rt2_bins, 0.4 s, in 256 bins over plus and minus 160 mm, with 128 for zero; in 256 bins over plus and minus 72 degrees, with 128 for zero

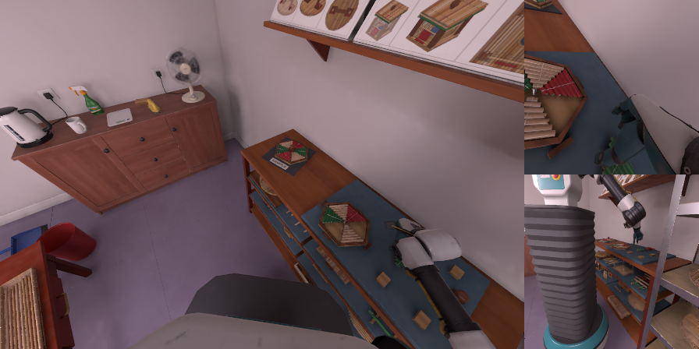R 385 -466 889, 0 0 -100, 91 -41 0, 54, tips 16 0 125, 15 93 127, 6 44 74, -10 40 66, -21 39 60. Base. Camera 66 3 1559, 65 8 -75, 12 -99 0

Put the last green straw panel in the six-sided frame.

0 85 101 130 128 128 90 120 127 129 128 127 128 128 129 128 128 128 128 129 129 128 128 128 128 128
